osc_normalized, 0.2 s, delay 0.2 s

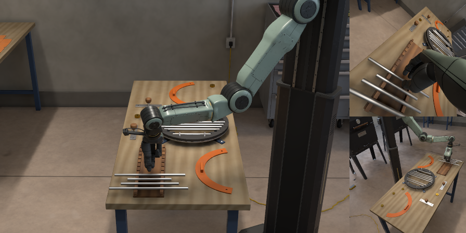R 521 -369 71, 17 13 -98, -78 -58 -21, 15, tips 19 39 149, 31 73 150, 8 73 150, -13 48 80. Base. Camera 1795 725 1140, -71 -54 -45, -60 80 0

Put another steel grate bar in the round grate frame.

[-0.001, 0.000, -0.081, 0.000, 0.000, 0.000, 0.73, 0.000, 0.000, 0.000, 0.000, 0.000, 0.000, 0.000, 0.000, 0.000, 0.000, 0.000, 0.000, 0.000, 0.000, 0.000]
